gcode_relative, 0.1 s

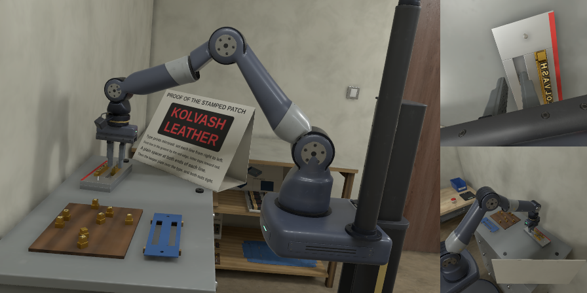R 632 -91 1016, 1 0 -100, 100 -6 1, 21. Base. Camera 377 1059 1379, -5 -97 -23, -99 2 11

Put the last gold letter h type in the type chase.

G91 G1 X-8.0 Y24.0 Z1.1 A0.0 B0.1 C0.8 S21.0
